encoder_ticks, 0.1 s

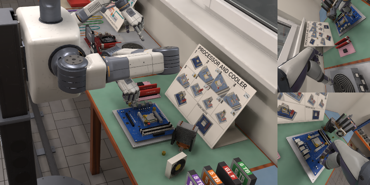R joints 89 -1 -113 110 -101 106 -3, 372 -7 82, 0 -1 -100, 44 -90 1, 2, tips 15 36 124, 16 60 125, 6 45 65, -10 42 58, -22 42 52. L joints 31 51 -4 112 78 -90 -47, 519 320 242, 32 12 -94, -34 94 0, 65, tips 15 7 124, 15 -101 125, 6 -44 74, -10 -40 66, -21 -39 60. Torso joints 668. Camera -166 -1168 1008, 37 74 -56, 92 -39 8
3062,2034,761,3295,901,3255,2011,2,15,36,124,16,60,125,6,45,65,-10,42,58,-22,42,52,2398,2628,2007,3317,2939,1024,1513,65,15,7,124,15,-101,125,6,-44,74,-10,-40,66,-21,-39,60,668

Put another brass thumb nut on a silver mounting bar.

3085,2053,737,3334,842,3224,1927,0,16,43,122,16,54,123,6,45,65,-10,42,58,-21,42,52,2397,2628,2007,3318,2939,1024,1513,64,15,7,124,15,-101,125,6,-44,74,-10,-40,66,-21,-39,60,668
